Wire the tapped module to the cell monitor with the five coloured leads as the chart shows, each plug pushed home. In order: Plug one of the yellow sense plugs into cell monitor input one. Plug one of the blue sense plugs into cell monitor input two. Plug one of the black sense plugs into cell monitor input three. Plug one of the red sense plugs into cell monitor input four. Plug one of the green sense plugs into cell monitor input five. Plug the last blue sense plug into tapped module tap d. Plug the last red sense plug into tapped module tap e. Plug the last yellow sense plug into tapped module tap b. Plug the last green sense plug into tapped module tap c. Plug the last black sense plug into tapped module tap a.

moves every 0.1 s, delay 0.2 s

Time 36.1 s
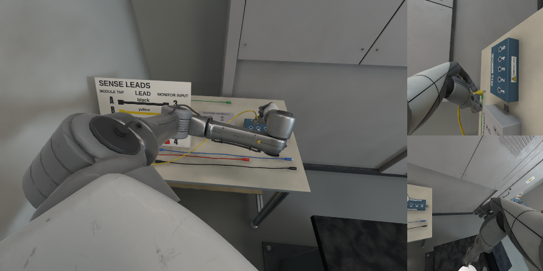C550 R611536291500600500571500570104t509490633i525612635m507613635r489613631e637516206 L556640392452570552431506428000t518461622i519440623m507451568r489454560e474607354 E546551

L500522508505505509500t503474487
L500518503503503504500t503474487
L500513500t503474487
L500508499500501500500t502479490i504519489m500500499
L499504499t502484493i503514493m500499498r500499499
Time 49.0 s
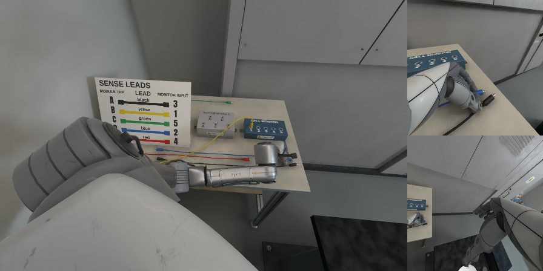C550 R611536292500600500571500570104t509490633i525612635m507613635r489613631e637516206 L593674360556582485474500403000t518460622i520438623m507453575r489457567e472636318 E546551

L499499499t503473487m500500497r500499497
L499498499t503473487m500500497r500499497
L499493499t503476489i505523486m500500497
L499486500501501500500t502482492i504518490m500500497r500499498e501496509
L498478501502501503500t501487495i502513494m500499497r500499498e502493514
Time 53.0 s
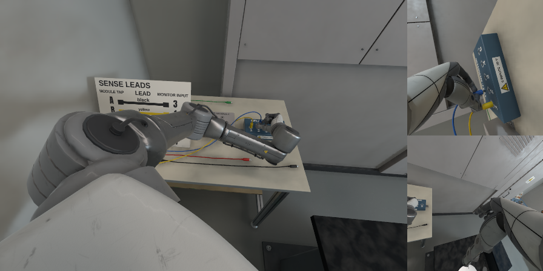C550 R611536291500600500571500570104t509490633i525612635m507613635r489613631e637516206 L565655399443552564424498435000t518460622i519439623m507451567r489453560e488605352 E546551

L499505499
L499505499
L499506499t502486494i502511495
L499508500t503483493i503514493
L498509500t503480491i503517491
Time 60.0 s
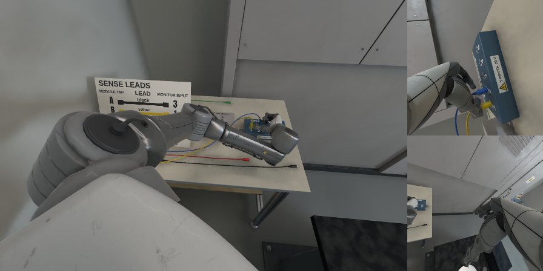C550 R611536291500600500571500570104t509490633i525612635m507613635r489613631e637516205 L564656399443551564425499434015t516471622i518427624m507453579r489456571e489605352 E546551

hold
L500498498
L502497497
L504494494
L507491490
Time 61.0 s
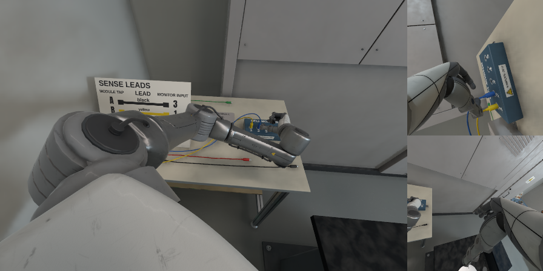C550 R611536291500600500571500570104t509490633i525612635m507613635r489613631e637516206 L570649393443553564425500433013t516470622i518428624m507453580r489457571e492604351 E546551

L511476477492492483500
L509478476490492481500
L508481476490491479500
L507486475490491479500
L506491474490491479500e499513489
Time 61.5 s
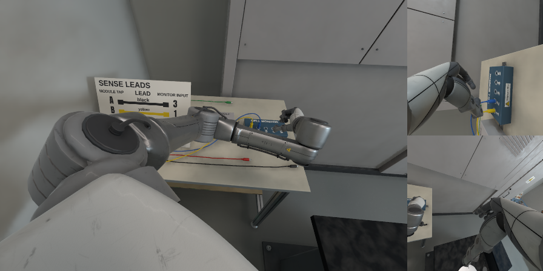C550 R611535291500600500571500570104t509490633i525612635m507613635r489613631e637516206 L577637380457577548436511424013t516470622i518428624m507453580r489457571e495605349 E546551

L504498472490491479500
L502504471490491479500
L500507470490491479500
L500508470490491479500
L501510472490492479500
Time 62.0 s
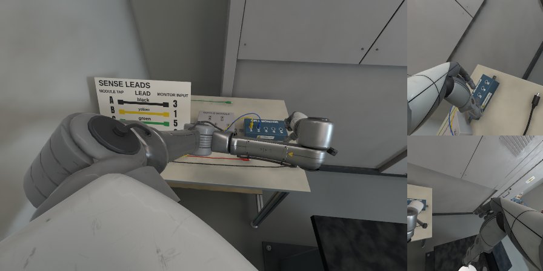C550 R611535291500600500571500570104t509490633i525612635m507613635r489613631e637516206 L581636364487596525456517412013t516470622i518428624m507453580r489457571e493615342 E546551

L500513476490492479500e484522477
L501519482490491479500e480521477
L501524488489491479500e478521476
L501529493489492479500
L502532498491492479500
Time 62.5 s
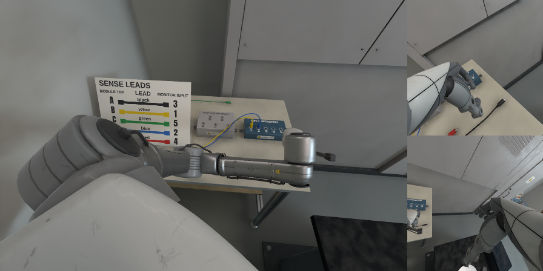C550 R611536292500600500571500570104t509490633i525612635m507613635r489613631e637516206 L584645350524597507478512403013t516470622i518428624m507453580r489457571e484628328 E546551

L502533500492493481500
L502532500493494485500e483511482
L502528500496496490500e490506488
L501523500498498494500
L501517500
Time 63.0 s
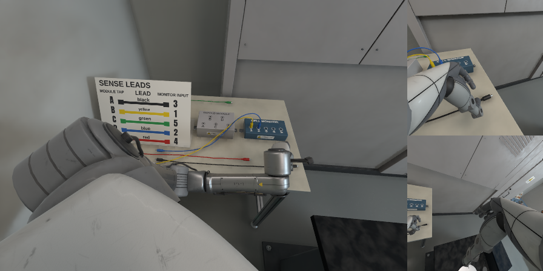C550 R611535292500600500571500570104t509490633i525612635m507613635r489613631e638516206 L587661349554584497494500400013t516470622i518428624m507453580r489457571e473637315 E546551

L500510500
L499504500
hold
hold
L503500500500499500500
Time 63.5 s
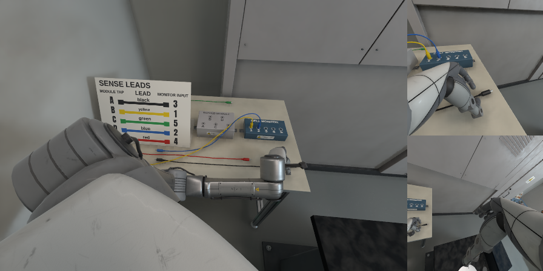C550 R611536292500600500571500570104t509490633i525612635m507613635r489613631e637516206 L588668349557582496495499400013t516470622i518428624m507453580r489457571e471639312 E546551

L507502501500497499500
L511503501500496499500
L513505502501496500500e517496505
L512507501501496500500e515494510
L508507502e511495509
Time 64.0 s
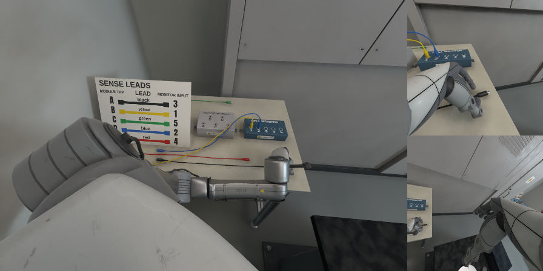C550 R611536292500600500571500570104t509490633i525612635m507613635r489613631e637516206 L592670349558582499499499400013t516470622i518428624m507453580r489457571e475639311 E546551

L504507501500499500500e507497504
L501506500
L500505499
L499503500
hold
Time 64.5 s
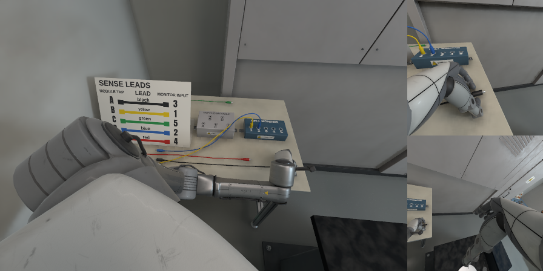C550 R611535292500600500571500570104t509490633i525612635m507613635r489613631e637516206 L596674350557582501502500400013t516470622i518428624m507453580r489457571e479637313 E546551

hold
Li500501500
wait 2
Lt500499501i500502500
Lt500496500i500505500
hold
Lt501496500i501505500
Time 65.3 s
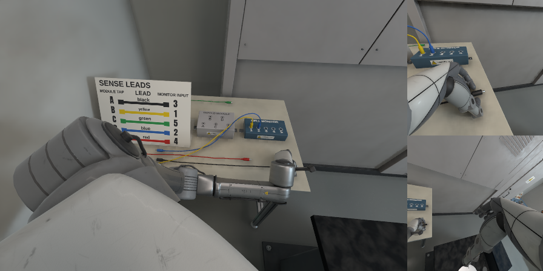C550 R611535292500600500571500570104t509490633i525612635m507613635r489613631e637516206 L596674350558582501502500400013t516470622i518429623m507453580r489457571e480637314 E546551

Lt501496500i501505500
hold
Lt500496501i500504501
Li500504501
Lt500497499i500504498
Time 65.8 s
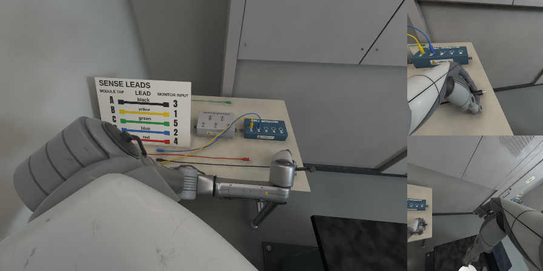C550 R611535292500600500571500570104t509490633i525612635m507613635r489613631e637516206 L596674350558582501502500400003t517464622i519436623m507453580r489457571e479637313 E546551

Lt501487494i502513492m500500498r500500497
Lt502478489i504522485m500500496
Lt502475489i505523485r500500497
Lt503475489i505523486m500500497r500500497
Lt502475489i504522486m500500497r500500497
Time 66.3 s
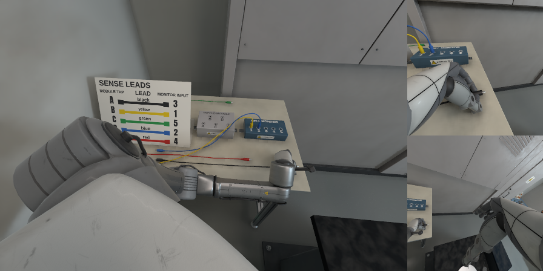C550 R611536292500600500571500570104t509490633i525612635m507613635r489613631e637516206 L596674350557582501502500400000t518461621i519439622m507453578r489456569e479637313 E546551

Lt502475488m500500497r500500497
Lt503475488m500500497r500499497
L499499500t503475488m500500497r500499497
L499498500t503475488m500500497r500499497
L499494500t502478490i504520488m500500497
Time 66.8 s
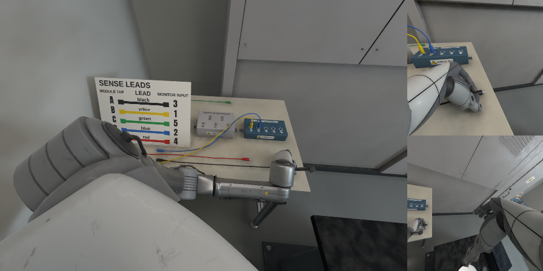C550 R611535292500600500571500570104t509490633i525612635m507613635r489613631e637516206 L596674350557582501502500400000t518461621i519440622m507453573r489456564e479637313 E546551

L499488500t501483493i503515492m500500497r500499498
L498481500501501501500t501489496i502510496m500499497r500499498
L498474500502502504500t501490496i502509496r500499499
L497469502503504509500t501489496i502510495m500499500r500499499e510490516
L497465504505506513500t501488496i502512494r500499500e514486523
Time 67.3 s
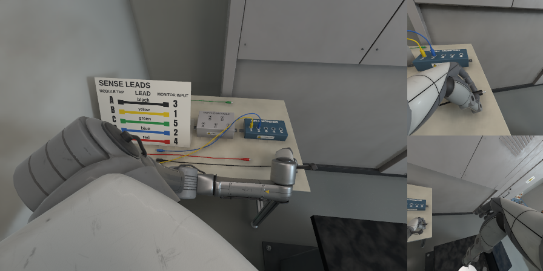C550 R611535292500600500571500570104t509490633i525612635m507613635r489613631e637516206 L595670350557582501502501400000t518461621i519439623m507452568r489454560e479637314 E546551

L495464505507507516500t501485494i502514492e517484525
L493465507509508519500t502483492i503517490e518481525
L491466509509509521500t502480491i504519489e518479526
L488468511509510521500t502477489i504521487
L485471514509510521500t502475488i505523485
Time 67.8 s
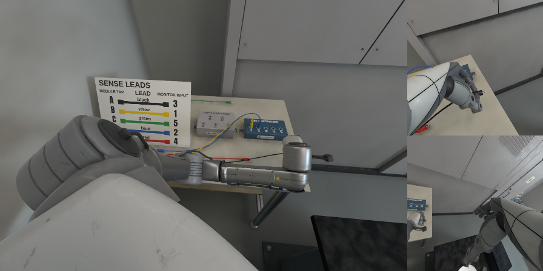C550 R611536292500600500571500570104t509490633i525612635m507613635r489613631e637516206 L592652353535593506489511401000t518461621i519439623m507451567r489453560e485630325 E546551

L483474517509509521500t503475488
L484480520509509520500t503474487
L486486523509509520500t503474487
L488492527508508521500t502477489i504521487e505476524
L491499529508509520500t501482492i503516491m500499499r500500499e505476522
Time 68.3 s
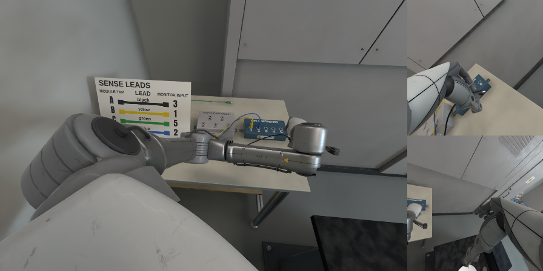C550 R611535292500600500571500570104t509490633i525612635m507613635r489613631e637516206 L583638362500598520466519408000t518461622i519440623m507451567r489453560e490619338 E546551

L493503531509509519500t501487495i502511495e504478519
L493504533509509520500t501484494i502514493
L493505533509509520500t502481492i503517491m500501500r500500501
L493506531509509519500t502479490i504519489m500501501
L493510529508509518500t502476489i504521487
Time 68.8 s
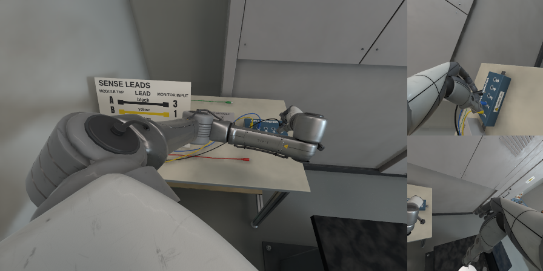C550 R611536291500600500571500570104t509490633i525612635m507613635r489613631e637516206 L577638379468586539444516419000t518461622i519439623m507450567r489453559e492607349 E546551

L495514525508509518500t503474487i505523485
L497519519508508516500t503474487
L499522512506507513500t502474487
L499521507504505509500t503474487
L500517503502503505500t503474487
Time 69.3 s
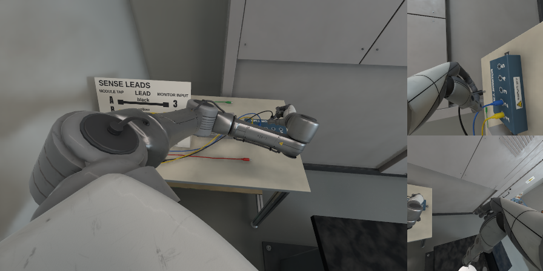C550 R611535291500600500571500570104t509490633i525612635m507613635r489613631e637516206 L574644395448563558428504431000t518461622i520440623m507451567r489453560e494601353 E546551

L499512500t503474487
L498507499t502476488i504521487
L499504499t501482491i503516491r500500499
Lt501487495i502511495m500499499
Lt500488495i501510495
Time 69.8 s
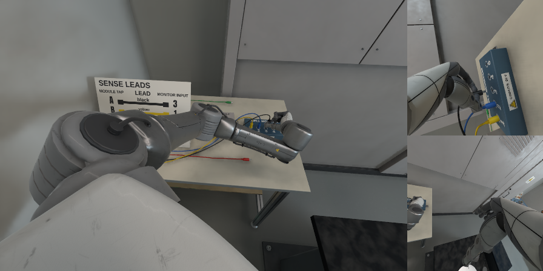C550 R611535291500600500571500570104t509490633i525612635m507613635r489613631e637516206 L574653398445556562425500434000t518461622i519440623m507451567r489453560e496603350 E546551

Lt500488495
L499499499501500500500t501488495m500501501r500500501
Lt500488495i502511495
Lt500488495
Lt500488495
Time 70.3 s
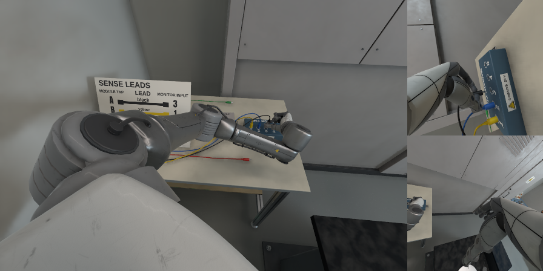C550 R611535291500600500571500570104t509490633i525612635m507613635r489613631e637516206 L574653398445555563425500434000t518461622i519439623m507451567r489453559e496603350 E546551

L498500500t500488495e502497501
L498502500500500499500t500488495
L498504500501500498500t500488495
L497505500t500488495
L497505500501500499500t500488495
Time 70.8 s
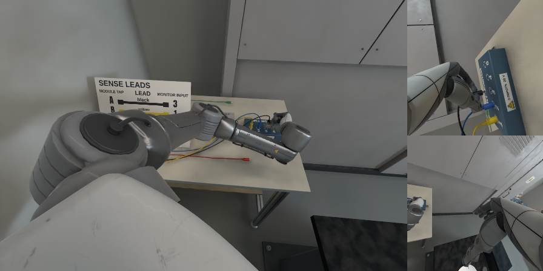C550 R611535291500600500571500570104t509490633i525612635m507613635r489613631e637516206 L574654398446555563425501434000t518461622i519439624m507452568r489453560e496603350 E546551

L498505500t500488495
L499505499t500488495
L500504498t500488495
L500504499t500488495
L499505500t500487494i502512494
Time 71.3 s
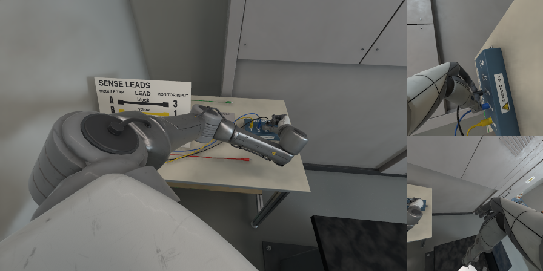C550 R611535291500600500571500570104t509490633i525612635m507613635r489613631e637516206 L573657398446555564425503434000t518461622i519439624m507452568r489453560e496605349 E546551

L498507500t501484493i503515492
L498508500t501481491i504517490
L498509501t501478490i504519489
L497509501t502476488i505521487
Lt502473487i505523486
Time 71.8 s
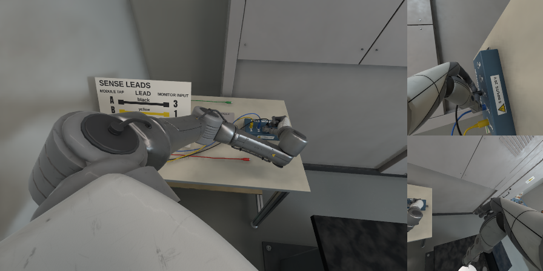C550 R611535292500600500571500570104t509490633i525612635m507613635r489613631e638516206 L574659398447555564425503434000t518461622i519440623m507452568r489453560e497606349 E546551

Lt502474487
L498504501t502474487
L498503501t502474487
L498502500t502473487
Lt502473487
Lt502473487
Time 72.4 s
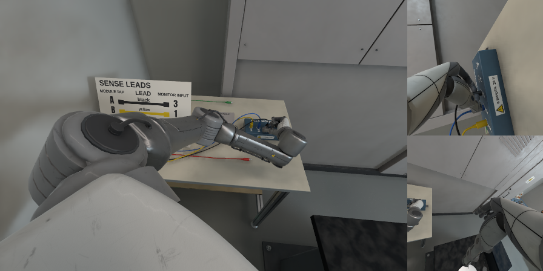C550 R612536292500600500571500570104t509490633i525612635m507613635r489613631e638516206 L574660399447555564425503434000t518461622i519440623m507452568r489453560e497606348 E546551

Lt502473486
Lt502475487i505522486
Lt500487495i502511495
Lt500501500i500501500
Li500499500
Lt500501500
Lt500501500i500499500
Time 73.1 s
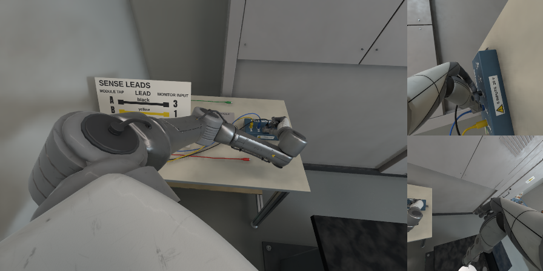C550 R611535292500600500571500570104t509490633i525612635m507613635r489613631e637516206 L574660398447556564425503434001t518462622i519439623m507452568r489453560e497606348 E546551

Lt500501500i500499500
Lt499505500i499494500m500500501r500501501
Lt499509500i499490500m500501506r500502505
Lt499506500i499491500r500503507
L499499500t500502500i500496500m500500507r500502507
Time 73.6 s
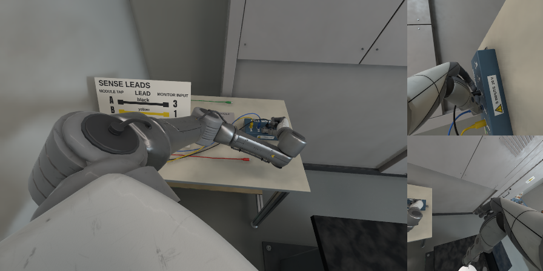C550 R611535291500600500571500570104t509490633i525612635m507613635r489613631e637516206 L573661398447555564425503434007t517466622i518434623m507452568r489454561e497606348 E546551

Lm500500506r500501505
Li500501500m500500505r500500504
Lm500500503
Lm500500502
L500498498
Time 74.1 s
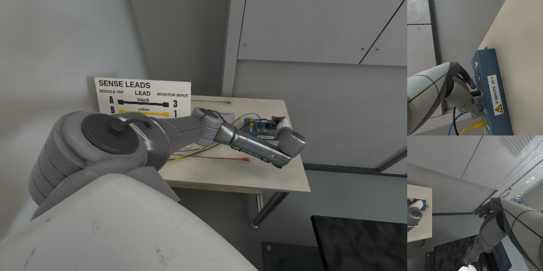C550 R611535291500600500571500570104t509490633i525612635m507613635r489613631e637516206 L573661398447556564425503434013t516470622i518428623m507453579r489457571e497606348 E546551

L501497497
L503494494
L506491491
L508486488
L510481485500500499500
L507476482498499496500e507493502
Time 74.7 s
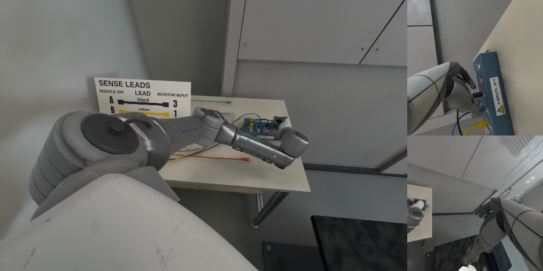C550 R611535291500600500571500570104t509490633i525612635m507613635r489613631e637516206 L575659396447556564425503434013t516470622i518428623m507453580r489456571e498606347 E546551

L503471480496497493500e501493505
L497468479494495489500
L490467478492493485500
L483470479490491482500
L478475479489491481500
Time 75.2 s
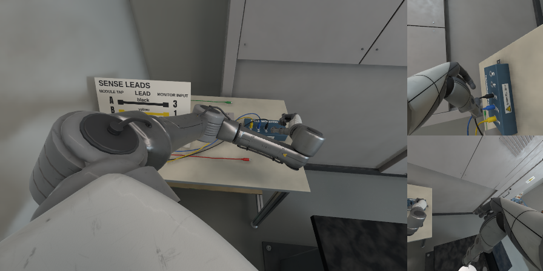C550 R611536291500600500571500570104t509490633i525612635m507613635r489613631e637516206 L578645386451565559427507432013t516470622i518428623m507453580r489456571e497604349 E546551

L472482481489491480500
L466491483489491480500e463517497
L461498485489490480500e456519494
L458503485489490480500e451522488
L456506485489491480500e447523483
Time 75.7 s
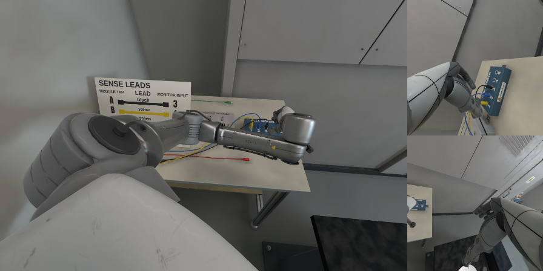C550 R611536291500600500571500570104t509490633i525612635m507613635r489613631e637516206 L567635374473589537444517419013t516470622i518428623m507453580r489456571e480611350 E546551

L456507485489491480500e443522479
L457509485489490479500e442519474
L459510486489490479500
L465514488489491480500
L474521490489491480500
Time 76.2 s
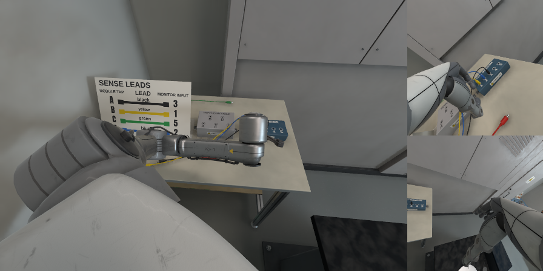C550 R611535292500600500571500570104t509490633i525612635m507613635r489613631e638516206 L546638365507599515466516408013t516470622i518428623m507453580r489456571e450622339 E546551

L485529493490491480500
L495534497490492480500e474513459
L501537498492493483500e484511464
L503537498494494486500
L503532499496496490500
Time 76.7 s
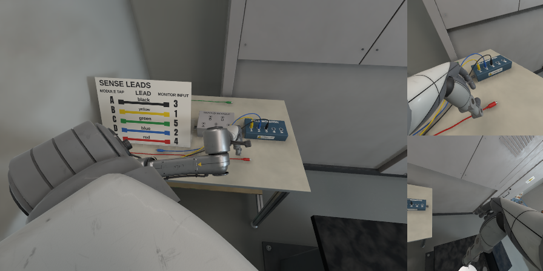C550 R612535292500600500571500570104t509490633i525612635m507613635r489613631e638516206 L536651360543590499486505401013t516470622i518428623m507453580r489456571e427630318 E546551

L503525499498498494500
L502517499499499498500
L501511499
L500506499
hold
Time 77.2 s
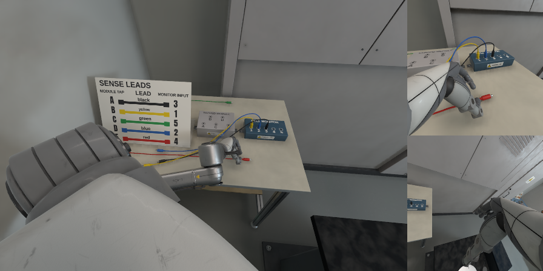C550 R612536292500600500571500570104t509490633i525612635m507613635r489613631e638516206 L538666360557582495492499400013t516470622i518428623m507453580r489456571e425635306 E546551

hold
L500499499
L504501499
L509504498500499499500
L513506498e513505500
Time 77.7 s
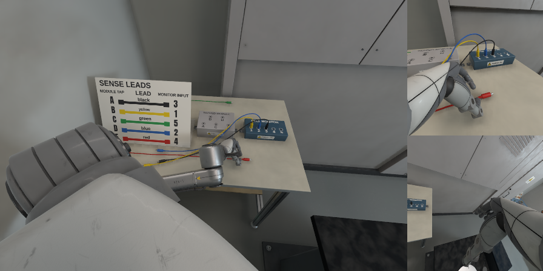C550 R612536292500600500571500570104t509490633i525612635m507613635r489613631e638516206 L539668360557582495493499400013t516470622i518428623m507453580r489456571e426635305 E546551

L514507498
L510509498501500500500
L505509498
L502507499
L500504499
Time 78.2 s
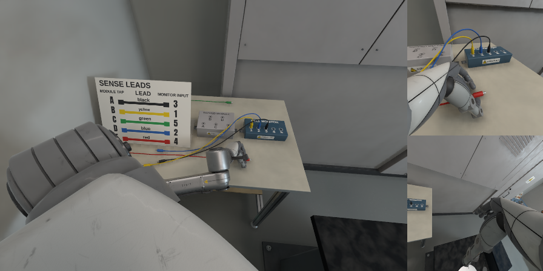C550 R612536292500600500571500570104t509490633i525612635m507613635r489613631e638516206 L545673359557582496493500400013t516470622i518428623m507453580r489456571e431637304 E546551

hold
hold
Lt500499501i500501501
Lt500496501i500504501
Li500505500
Lt501495500i501506500
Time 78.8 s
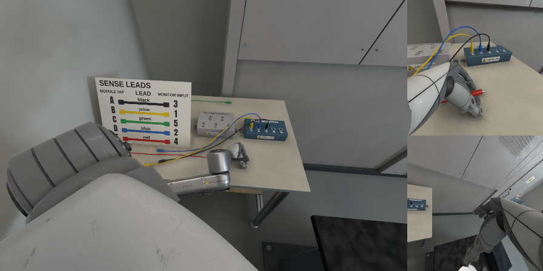C550 R612536292500600500571500570104t509490633i525612635m507613635r489613631e638516206 L546674359557582496493500400012t516469622i518429624m507453580r489456571e432638303 E546551

Lt501495500i501505500
Lt501495500i501505500
Lt501496500i500505500
Lt500496499i500504498
Lt501486494i502514492m500500497r500500498
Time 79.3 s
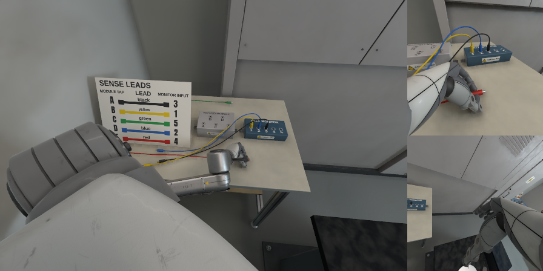C550 R612536292500600500571500570104t509490633i525612635m507613635r489613631e638516206 L546674359557582496493500400001t518462622i519436624m507453580r489456571e432638303 E546551

Lt503477489i505522486r500500497
Lt503476489i505522486m500500496r500500497
Lt501482493i503516491m500500497r500500497
Lt501488496i502511495m500500497r500500497
Lt501490496i500510495m500500497r500500497
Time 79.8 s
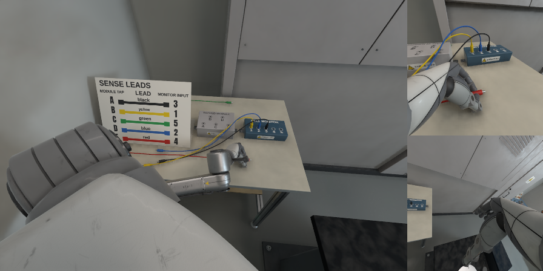C550 R612536292500600500571500570104t509490633i525612635m507613635r489613631e638516206 L546674359557582496493500400000t518460621i519438623m507453576r489456568e432638303 E546551

Lt501490496m500500497r500499497
Lt501489496m500500497r500499497
Lt501489496m500500497r500499497
hold
L499499500t501489496m500499497r500499498
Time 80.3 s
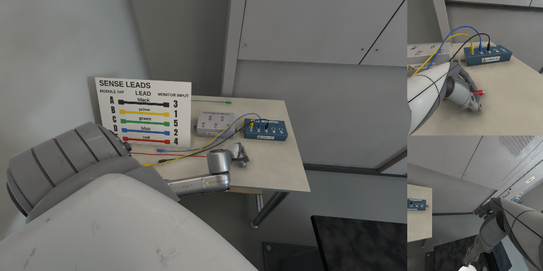C550 R612536292500600500571500570104t509490633i525612635m507613635r489613631e638516206 L546674359557582496493500400000t518461622i520438623m507453571r489455563e432638303 E546551

L499496500
L499491499
L500485499
L503477500501501503500
L506471500503503506500e509495524
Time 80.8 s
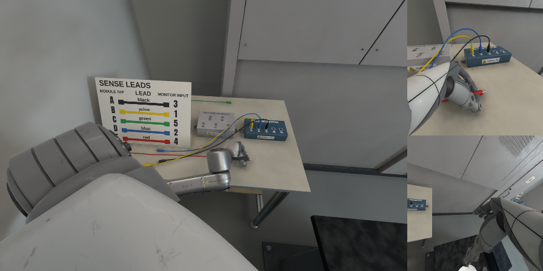C550 R612536292500600500571500570104t509490633i525612635m507613635r489613631e638516206 L545672359557582496493500400000t518461622i520438623m507452568r489454561e432638303 E546551

L510467500506505510500t501487495i501512494r500499500e517493532
L515464501507506514500t501484493i502514492e529493537
L521463501508507518500t502481492i504517491e541491540
L525466500509508520500t502479490i504519489e549488540
L529469500510509520500t503477489i505521487
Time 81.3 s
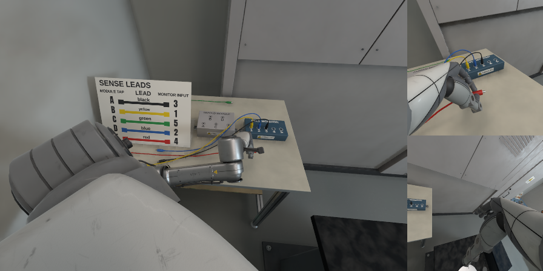C550 R612535292500600500571500570104t509490633i525612635m507613635r489613631e638516206 L551655359542591500485507401000t518460622i519438623m507452568r489453560e439635316 E546551

L533473500510509520500t503475488i505522486
L536476501510508520500t503475487
L536479503509508519500t503474487i505524486
L535482505509508519500t503474487
L531486509510508519500t503474487e548472520
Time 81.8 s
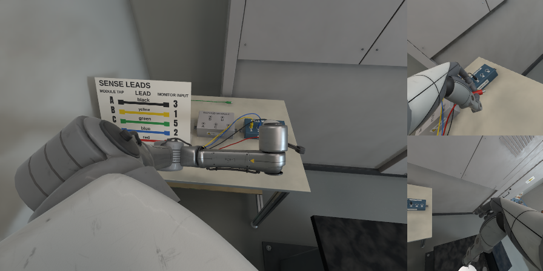C550 R611536292500600500571500570104t509490633i525612635m507613635r489613631e637516206 L566642361507599515466516407000t518460622i519439623m507452568r489453560e468627334 E546551

L524491517510508519500t503474486i505523485
L517496525510508519500t503473486
L511502531509509519500t503473486
L508505536509509519500t503473486
L506507538509508518500t503474486
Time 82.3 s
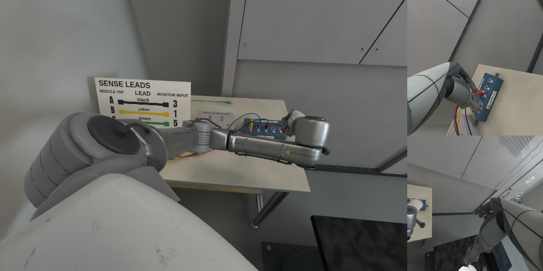C550 R611536291500600500571500570104t509490633i525612635m507613635r489613631e637516206 L579637370477592532448516416000t518460622i519439623m507452568r489453560e491613344 E546551

L506509536510508518500t503474486
L505513532510509518500t503474486
L504518527509509517500t503473486e515488501
L502522520507507514500t503473486e513494497
L500524513506505510500t503473486e511500493
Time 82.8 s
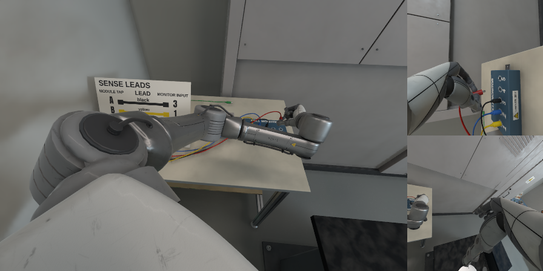C550 R611536291500600500571500570104t509490633i525612635m507613635r489613631e637516206 L582642392450568554430506429000t518460622i519439623m507452568r489453560e500603348 E546551

L500522506503504506500t503474486
L499517501501503502500t503474486
L498510500t503473486
L499505500t502476488i504520488r500500499
L499502499t501482492i503515492m500499499r500499499
